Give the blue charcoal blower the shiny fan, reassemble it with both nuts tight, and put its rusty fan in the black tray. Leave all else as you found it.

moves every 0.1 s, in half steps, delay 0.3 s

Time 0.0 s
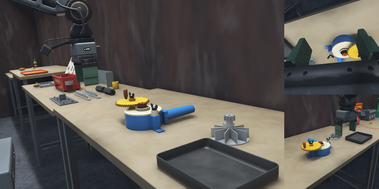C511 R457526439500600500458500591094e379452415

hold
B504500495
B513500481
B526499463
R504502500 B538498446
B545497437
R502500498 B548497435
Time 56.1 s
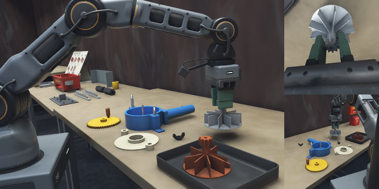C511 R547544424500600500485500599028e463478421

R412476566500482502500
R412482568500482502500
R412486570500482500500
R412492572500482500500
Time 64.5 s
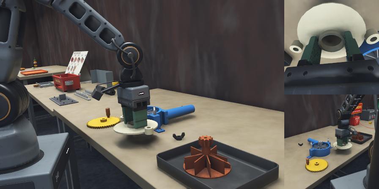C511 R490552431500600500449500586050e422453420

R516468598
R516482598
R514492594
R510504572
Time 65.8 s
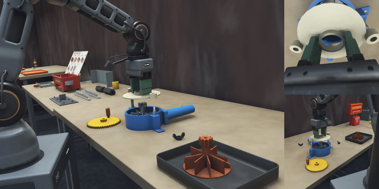C511 R496542466500600500449500586050e428456430

R500520500
R500522502
R500526502
R500528500
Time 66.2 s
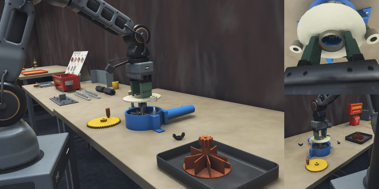C511 R496546465500600500449500586050e429456430

R500528500
R500526498
R500524500
R500520500
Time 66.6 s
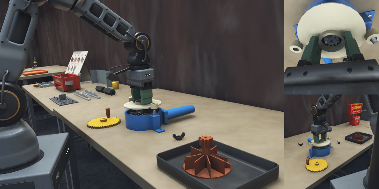C511 R496552466500600500449500586050e432458432

R500512500
hold
hold
R500504498500500500516
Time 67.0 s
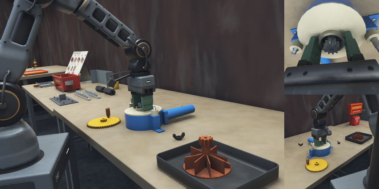C511 R496556466500600500449500586050e433458433

hold
hold
hold
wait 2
R500486500500500500471
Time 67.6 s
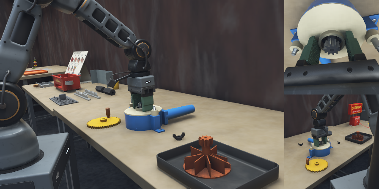C511 R496556465500600500449500586063e434459433

R498462502
R504452490500508500500
R515460470500516500500
R531474445500524500500
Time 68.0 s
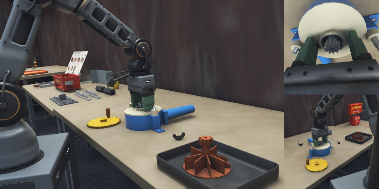C511 R496553466500600500449500586066e432458432

R538488427500532500500
R542496417500536500500
R544500413500536500500
R546506415498536500500
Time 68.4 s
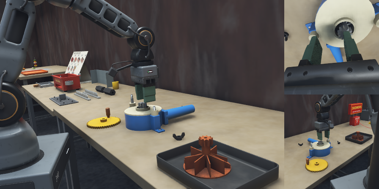C511 R501546455500600501465500594037e431457428

R544514415498536500500
R542526421500534500500
R536544431500534500500
R527554449498530500500
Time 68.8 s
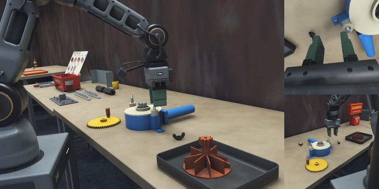C511 R510548437500600500491500600036e436458423

R513554472498524500500
R506540488500516498500
R502520498500508498500
hold
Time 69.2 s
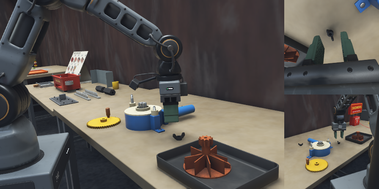C511 R516558426499600500513500599036e445462421

hold
R500498500
hold
hold
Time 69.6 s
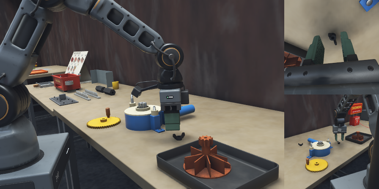C511 R516560425500600500516500599036e446463421

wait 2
R514520500
R524542497500498500500
R522546497
R510534498
R502518500
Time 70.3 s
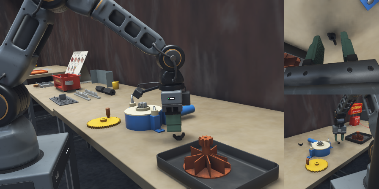C511 R519564425500600500516500599036e450465421

hold
R500500498
R500498498500500500464
hold
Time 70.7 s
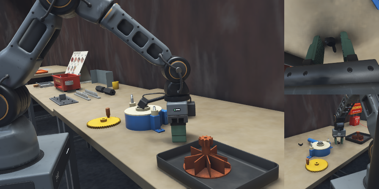C511 R520569425500600500515500599036e453468421

hold
R500500500
hold
hold
hold
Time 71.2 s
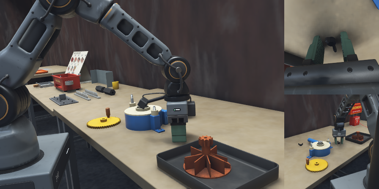C511 R520569425500600500515500599032e453468421

hold
hold
hold
hold
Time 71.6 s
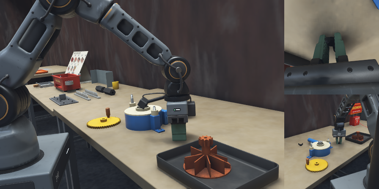C511 R520569424500600500515500599015e453468421

hold
hold
R500502498
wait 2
R500502500
R500496500
R498472502
R494444508
R487422522
R479418537500502500500
R467428557
R458446571
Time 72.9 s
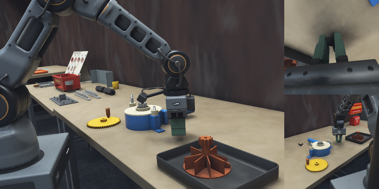C511 R519561426500600500515500599015e447464421

R452466577
R454482575
R463500559
R477510539
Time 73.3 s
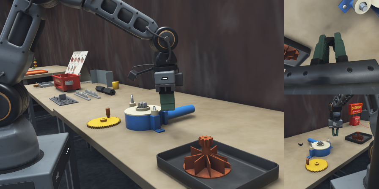C511 R512547439501600500516500599015e436458425

R490510518
hold
hold
R500500498
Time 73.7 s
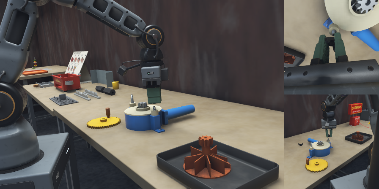C511 R505547450500600500516500599015e434458427

R500500498500502500500
R500502498
R500506498
R500512500
R500516500
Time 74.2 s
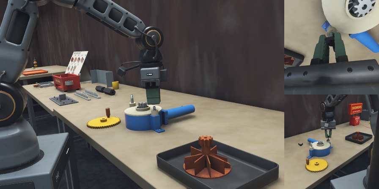C511 R505548450500600500517500599015e434458427

R500518500
R500518500
R500512500
hold
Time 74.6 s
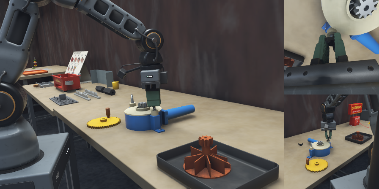C511 R505550450500600500517500599015e435458427

hold
R500504498500538500500
R500504498500576500500
R500504498500594500500
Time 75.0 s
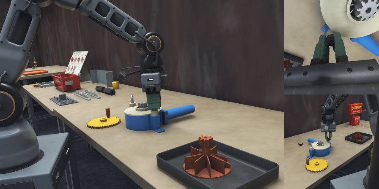C511 R505552450500600500517500599015e436458427

R500504498500590500525
R500504498500558500500
R500504498500524500500
hold
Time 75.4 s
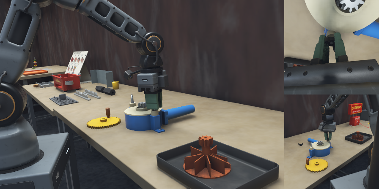C511 R505552450500600500564500577015e436458427

hold
hold
R502498498500498500500
R509490474500492500500
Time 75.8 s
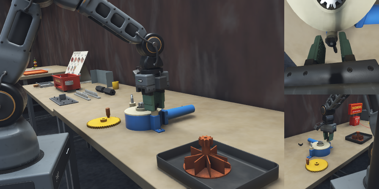C511 R505552449500600500577500564040e436459427

R515484450500488500500
R507488446500486500500
R493496460500486500500
R474500481500486500500
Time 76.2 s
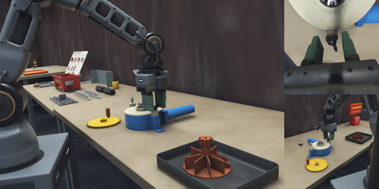C511 R507551446500600500574500567040e435458426

R458500497500486500500
R448500517500484500500
R451500533500484500500
R461500543500484502500
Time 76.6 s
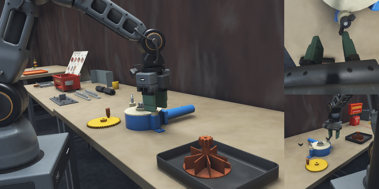C511 R504550439500600500567499574041e431456423

R479500544500486502500
R503502538500486500500
R525500525500484500500
R546500507500484500500
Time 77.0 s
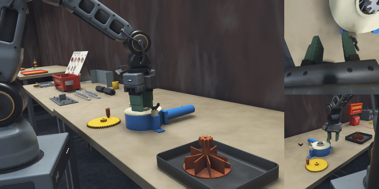C511 R495550446500600500558500582040e426455425

R562500489500486500500
R563500473500486500500
R555502461500486500500
R533500457500486500500
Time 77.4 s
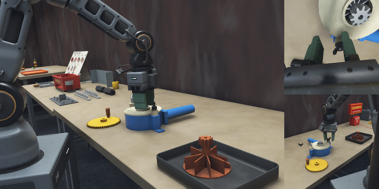C511 R501550450500600500549500587040e433457427

R511500460500486498500
R483500470500484498500
R462500481500484500500
R446500497500486500500
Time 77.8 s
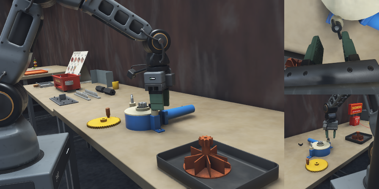C511 R510550442500600500539500592041e438459425

R440500513500486500500
R445500527500484500500
R463500533500484500500
R491502534500486502500
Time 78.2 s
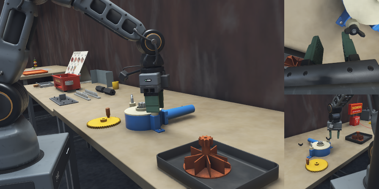C511 R502550439500600500529500596040e430456423

R517500532500486502500
R543500525500484500500
R558500513500484500500
R568500498500486500500
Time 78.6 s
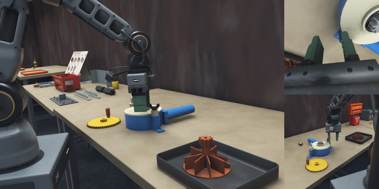C511 R497550446500600500518500598040e429455425

R566502484500486500500
R547500473500486500500
R525500467500486500500
R497500466500486498500
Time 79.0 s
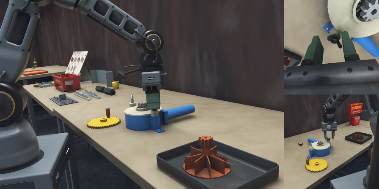C511 R509550447500600500507500600040e438460427

R471500467500486498500
R449500477500484500500
R440500489500484500500
R440500503500484500500
